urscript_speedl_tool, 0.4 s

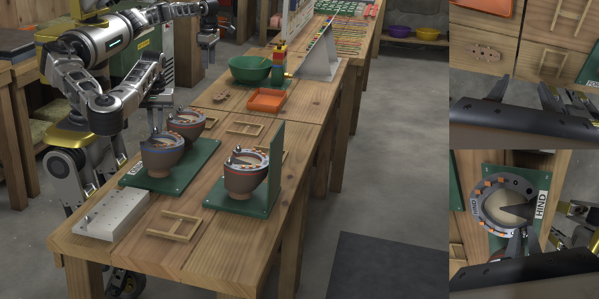R -195 649 1445, 0 100 0, -100 0 -2, 15. L -49 590 1931, 0 100 0, -34 0 -94, 60. Base. Camera 1653, 1 44 90, 100 -2 0

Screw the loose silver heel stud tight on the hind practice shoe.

speedl(in_tool([0.000, 0.000, 0.000, 0.00, 0.00, 0.00]), a=5) # right
rq_move(186) # right
speedl(in_tool([0.000, 0.000, 0.000, 0.00, 0.00, 0.00]), a=5) # left
rq_move(117) # left
set_base([0.000, 0.000, 0.000])
